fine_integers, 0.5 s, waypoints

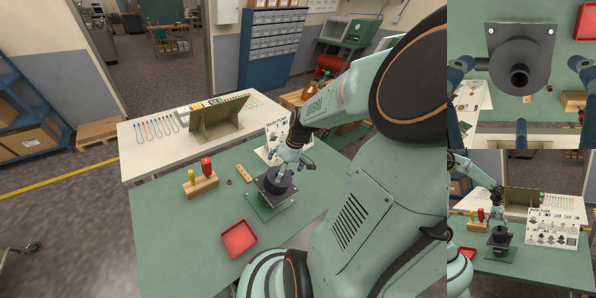R 326 -169 277, 0 -1 -100, 31 95 0, 131, tips 0 -74 146, 64 37 147, -64 36 147. Base. Camera 45 185 790, 66 -22 -72, -31 -95 0
32644,-16919,27660,4991,31004,-78,13108,0,-7362,14645,6372,3715,14705,-6351,3647,14694,0,0,0

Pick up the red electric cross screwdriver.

37709,-8920,28365,2664,31287,-132,9249,0,-5852,14650,4412,2558,14641,-4353,2547,14630,-5,-2,0
